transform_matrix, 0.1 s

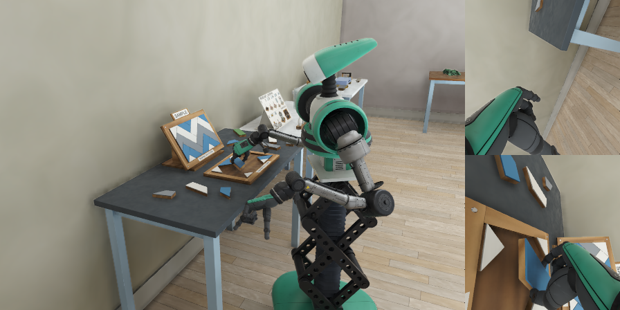R 394 -328 65, 19 -48 -86, 93 36 0, 28, tips 16 17 124, 16 76 125, 6 45 63, -10 42 56, -22 42 51. L 359 435 113, 33 55 -76, -86 51 0, 72, tips 15 12 123, 15 -105 124, 6 -43 74, -10 -40 66, -22 -39 60. Base. Camera 399 1481 773, 1 -94 -35, -100 0 -3
right matrix: -0.311 0.931 0.189 0.394 0.798 0.364 -0.480 -0.328 -0.516 0.002 -0.857 0.065; gripper: 0.028; thumb: 0.016 0.017 0.124; index: 0.016 0.076 0.125; middle: 0.006 0.045 0.063; ring: -0.010 0.042 0.056; little: -0.022 0.042 0.051
left matrix: -0.390 -0.859 0.331 0.359 -0.656 0.512 0.554 0.435 -0.646 -0.001 -0.763 0.113; gripper: 0.072; thumb: 0.015 0.012 0.123; index: 0.015 -0.105 0.124; middle: 0.006 -0.043 0.074; ring: -0.010 -0.040 0.066; little: -0.022 -0.039 0.060
base: 0.000 0.000 0.000

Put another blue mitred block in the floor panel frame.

right matrix: -0.311 0.931 0.189 0.394 0.798 0.364 -0.481 -0.327 -0.517 0.001 -0.856 0.066; gripper: 0.013; thumb: 0.017 0.037 0.120; index: 0.018 0.057 0.121; little: -0.021 0.041 0.052
left matrix: -0.389 -0.860 0.332 0.360 -0.656 0.511 0.555 0.436 -0.647 -0.002 -0.763 0.112; index: 0.015 -0.106 0.124; little: -0.021 -0.039 0.060
base: -0.030 -0.025 -0.022
